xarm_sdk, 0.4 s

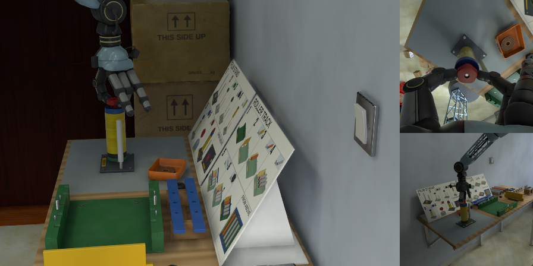R 408 754 184, 1 0 -100, 87 -50 0, 37, tips 0 -30 158, 30 120 161, 0 30 160, -30 120 161. Camera 1217 -962 723, -29 90 -32, 95 30 -1
arm.set_servo_cartesian([408.4, 753.9, 184.0, 179.8, -0.3, 60.1])
arm.set_gripper_position(205)
arm.move_thumb(0.0, -29.8, 157.5)
arm.move_index(30.3, 119.8, 161.1)
arm.move_middle(0.0, 30.2, 159.6)
arm.move_ring(-30.3, 119.9, 161.3)

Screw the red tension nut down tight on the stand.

arm.set_servo_cartesian([408.0, 753.9, 184.5, 180.2, -0.6, 18.8])
arm.set_gripper_position(117)
arm.move_thumb(0.0, -16.8, 152.5)
arm.move_index(30.3, 107.3, 169.3)
arm.move_middle(0.0, 9.2, 150.6)
arm.move_ring(-30.3, 108.6, 169.8)
